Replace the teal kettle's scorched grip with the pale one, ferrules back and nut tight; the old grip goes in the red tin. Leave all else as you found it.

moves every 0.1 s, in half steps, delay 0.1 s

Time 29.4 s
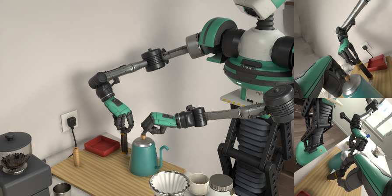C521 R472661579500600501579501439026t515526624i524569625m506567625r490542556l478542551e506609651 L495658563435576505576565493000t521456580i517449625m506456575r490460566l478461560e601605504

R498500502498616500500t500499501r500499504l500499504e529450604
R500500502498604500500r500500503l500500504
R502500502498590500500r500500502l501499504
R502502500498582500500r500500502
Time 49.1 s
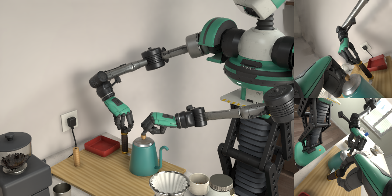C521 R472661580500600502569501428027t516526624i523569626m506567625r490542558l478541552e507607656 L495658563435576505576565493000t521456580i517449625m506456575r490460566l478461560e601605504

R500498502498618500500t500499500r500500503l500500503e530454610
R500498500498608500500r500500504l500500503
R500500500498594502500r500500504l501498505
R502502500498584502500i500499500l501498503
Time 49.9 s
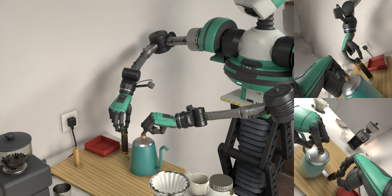C521 R473661581501600501442501419028t515526624i523569626m506568625r490542565l479539559e514595678 L495658563435576505576565493000t521456580i517449625m506456575r490460566l478461560e601605504

R500502498500596500500r500499501
R498502498502606500500e489564456
R494500497502612500500
R496500497502604500500
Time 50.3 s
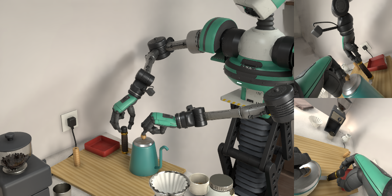C521 R473661581501600499402501483028t515526624i523569626m506568625r490541566l479539560e512606670 L495658563435576505576565493000t521456580i517449625m506456575r490460566l478461560e601605504

R496500497504582503500e487550427
R498502500504554501500
R498502500504526499500
hold
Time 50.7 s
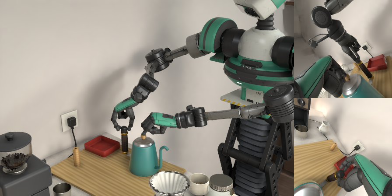C521 R473660581500600500403500525028t515525624i523569626m506568625r490541566l479539560e510613659 L495658563435576505576565493000t521456580i517449625m506456575r490460566l478461560e601605504

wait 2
Ri500499499
R500502500t500503500i500496499m500499500l500500499
Rt500501501i500497500l501500500
R498502500498500502500t500503500i500496500m500496500
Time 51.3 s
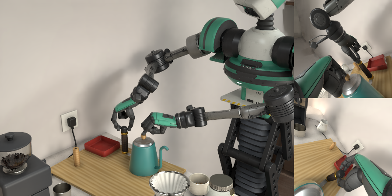C521 R473661581501600501403500526025t516527624i523566625m506568625r490541566l479539559e510613659 L495658563435576505576565493000t521456580i517449625m506456575r490460566l478461560e601605504

Rt499504500i500496500
R498502500500500500500t500505500i500495500m500496500
Rt500499500i500501500m500496500
Rt500499500i500501500m500496501
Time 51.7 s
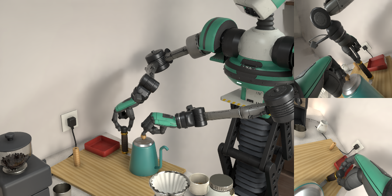C521 R473661581500600500403500526021t515528625i524563626m506564625r490541566l479539560e510613659 L495658563435576505576565493000t521456580i517449625m506456575r490460566l478461560e601605504

Rm500496501
Rt500502500i500499500m499500500
Rt501508498i500496499m500498498r500500499l500500499
Rt501510498i499495499m500497498r500500497l500500497
R498500498
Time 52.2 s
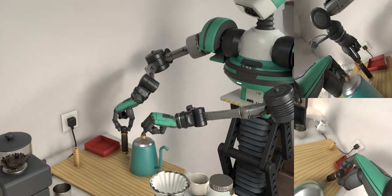C521 R473661581500600500403500526019t515529624i524564625m506561625r490541565l479539558e510613659 L495658563435576505576565493000t521456580i517449625m506456575r490460566l478461560e601605504

R498500498500496500500t501510497i499495498m500496498r500500497l500500497
R498498498500484500500t501511497i499494498m500495498r500500497l501500497
R498494500500470500500t501512497i499493498m499494498
R498494498500456500500t501513497r499500497l500501498
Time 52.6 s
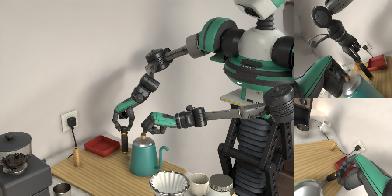C521 R473661581500600500401500514017t515530624i523564625m506561625r491540561l480539555e511612662 L495658563435576505576565493000t521456580i517449625m506456575r490460566l478461560e601605504

R498496498500444500500t501514496i499491497m499493497r499500497l500500498
R500496498498422498500t501516495i499490497m500493496l500500498
R500496498498402498500i499489497m500492496r500501498l500501498
R500496498498400500500
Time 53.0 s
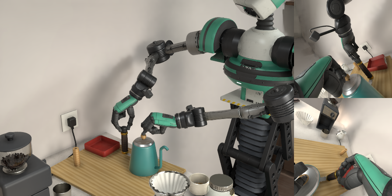C521 R473661581500600501409501459016t515531624i524564625m506561625r490540558l479540552e513601674 L495658563435576505576565493000t521456580i517450625m506456575r490460566l478461560e601605504

R500496498498404500500t501515495r500501499
R501496496498410498500
R499496496496418499500r500501499l500501499
R496494497496422499500
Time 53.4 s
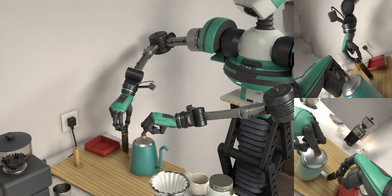C521 R473661581500600501455501411016t514531624i524563625m506560625r490541557l478541552e514595678 L495658563435576505576565493000t521456580i517450625m506456575r490460566l478461560e601605504

R496496497500420500500 Li500499500
R497496495500416500500m500493497r500501499
R497494495498410500500e481536453
R497496495498400500500
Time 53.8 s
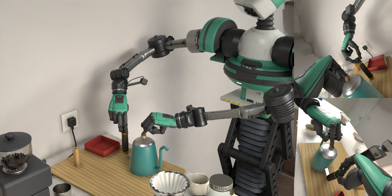C521 R473660580500600501516501401016t515531624i524564626m506560625r490543556l478542551e511601672 L495658563435576505576565493000t521456580i517450625m506456575r490460566l478461560e601605504

R497496495500392500500
R499496496502390500500
R498496498502388500500e473512387
R498496498502388500500
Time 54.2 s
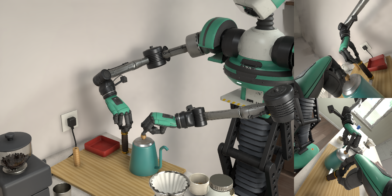C521 R473660579500600499583499444016t516531624i524564626m506560625r490543556l478542551e506608650 L495658563435576505576565493000t521456580i517449625m506456575r490460566l478461560e601605504

R496496497502396500500
R498498500504416501500
R498502500504442503500e495484455
R498502502504470503500
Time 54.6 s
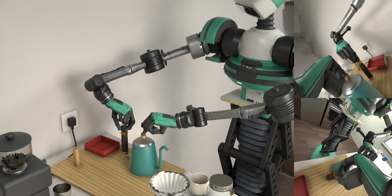C521 R473659579501600499600499504016t515531624i524564626m506560625r490543556l478542551e503606634 L495658563435576505576565493000t521456580i517449625m506456575r490460566l478461560e601605504

Rt500515495i498489496m500495498
hold
hold
Li500501499
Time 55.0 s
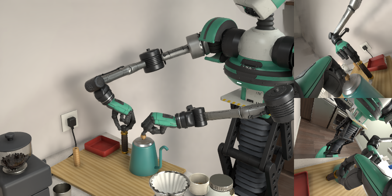C521 R473659579500600500600500508016t514531624i524564625m506560625r490543556l478542551e503605633 L495658563435576505576565493000t521456580i517449626m506456575r490460566l478461560e601605504

hold
R496496499
R496484499 L498514498i500501499
R494472499500512500500e494480513
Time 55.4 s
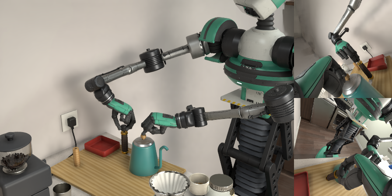C521 R473658579500600500600500508016t514531624i524564625m506560625r490543556l478542551e503605633 L495658563435576505576565493000t521456580i517449625m506456575r490460566l478461560e601605504

R492466497500528500500e493478521
R481472479500546498500e495484503
R464482458500562500500 Li500502499
R453492440500570500500t504515495i497489496
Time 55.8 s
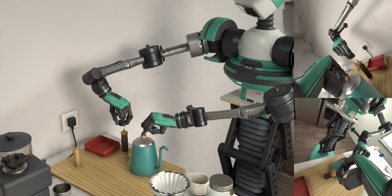C521 R469652575500600501597500475015t513532624i524563625m506559624r490543556l478542551e502601634 L495658563435576505576565493000t521456580i517449625m506456575r490460566l478461560e601605504

R446498431498576500500 Li500502499
R442502428500578500500 Li500502499
R442502430500576502500 Li500502499
R444506433499576504500 Li500502499
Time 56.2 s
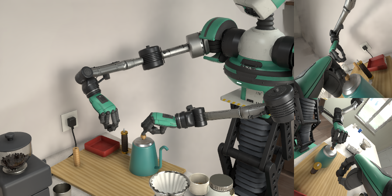C521 R457652560501600501569500427015t514531624i523564625m506559624r490543556l478542551e502600625 L495658563435576505576565493000t521456580i517449625m506456575r490460566l478461560e601605504

R449512437498578502500 Li500502499
R457528449498578502500 Li500502499
R467544463500578502500 Li500502499
R479562479500578502500 Li500502499
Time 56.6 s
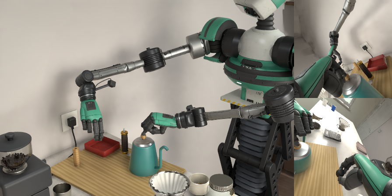C521 R449657549501600501517501401015t514531624i523564625m506559624r490543556l478542551e503604626 L495658563435576505576565493000t521456580i517449625m506456575r490460566l478461560e601605504

R492578489497576504500 Li500502499
R499592496497562504500 Li500502499
R500600498498542502500e512532516 Li500502499
R500600498498522500500i499488496m500497499e514530490
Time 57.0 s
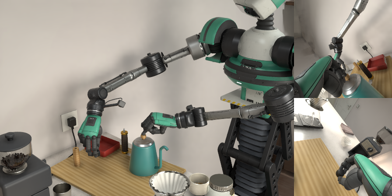C521 R447675548501600500471500404015t514531624i523564625m506559624r490543556l478542551e505612633 L495658563435576505576565493000t521456580i517449625m506456575r490460566l478461560e601605504

R500596500500508502500
R498576500
R498552500
R498532500 Li500502499
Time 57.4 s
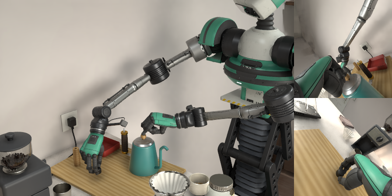C521 R447691548500600500468500405015t514532624i524564625m506559625r490543556l478542551e508617628 L495658563435576505576565493000t521456580i517449625m506456575r490460566l478461560e601605504

R500522500t503513496i498489496
R500512498t501506499i499495499m500499500
R498506500t500499500i500501500m500501500
hold
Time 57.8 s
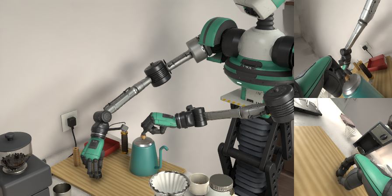C521 R448694548500600500468500405017t514530624i524564625m506560625r490543556l478542551e509618627 L495658563435576505576565493000t521456580i517449625m506456575r490460566l478461560e601605504

Rt500499500i500502500m500502500
Rt500498500i500502500m500503500
Rt500496500i500504500m500504500
Rt501494500i500505500m500509500r500500503l500498504 Li500503499
